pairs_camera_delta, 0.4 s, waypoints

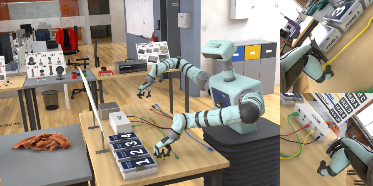R 28 36 1895, 6 96 28, -96 13 -26, 15, tips 14 20 91, 14 59 92, 5 37 62. L 105 306 1359, 5 96 28, 97 -12 22, 3, tips 15 -28 90, 16 -49 92, 5 -37 53. Base. Camera 696, -5 -96 -28

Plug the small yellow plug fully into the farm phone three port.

R: position x=+1 y=+0 z=+0 grip=+1 thumb thumb_x=+0 thumb_y=+0 thumb_z=+0 index index_x=+0 index_y=+0 index_z=+0 middle middle_x=+0 middle_y=+0 middle_z=+0 | L: position x=+21 y=-67 z=+6 rotation rx=+0.6 ry=+11.2 rz=+3.4 grip=-3 thumb thumb_x=+2 thumb_y=-17 thumb_z=-9 index index_x=+3 index_y=+16 index_z=-10 middle middle_x=+0 middle_y=+0 middle_z=+0 | base forward=+0 left=+0 turn_left=+0.0
